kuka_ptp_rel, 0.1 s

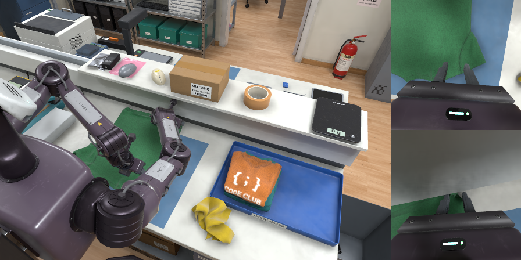R joints 66 1 -80 41 -30 -45 105, 750 -19 31, 69 -9 -72, -14 -99 0, 30. L joints 102 3 -111 117 -76 -18 -154, 379 -18 95, 38 1 -93, 3 -100 0, 40. Torso joints 779. Base. Camera -108 -491 975, 64 28 -72, 40 -92 -1

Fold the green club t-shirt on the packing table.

R: PTP_REL {A1 0.26, A2 0.75, A3 0.33, A4 1.77, A5 -1.13, A6 -0.91, A7 0.86}
L: PTP_REL {A1 0.06, A2 0.04, A3 0.07, A4 0.06, A5 -0.05, A6 0.07, A7 0.02}
